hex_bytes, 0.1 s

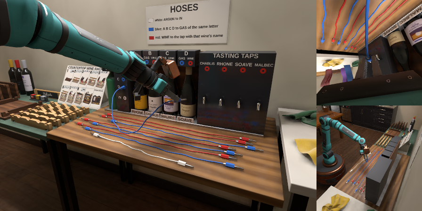R 62 235 783, 72 64 28, -37 0 93, 15. Camera 427, -1 32 95, 100 3 0

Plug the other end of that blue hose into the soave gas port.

75E81871575A7FD773FF1
